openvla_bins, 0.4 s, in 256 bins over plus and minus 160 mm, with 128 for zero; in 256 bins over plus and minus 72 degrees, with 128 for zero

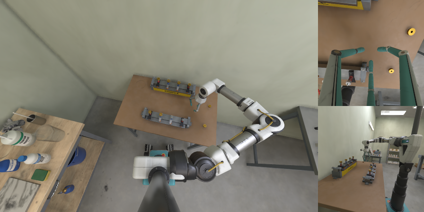R 316 8 1029, 0 41 91, 79 56 -25, 48, tips 0 -30 200, 26 15 200, -26 15 200. Base. Camera 1031, -1 -41 -91

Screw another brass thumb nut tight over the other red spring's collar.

195 121 153 128 107 82 70 128 128 128 128 128 128 128 128 128 128 128 128
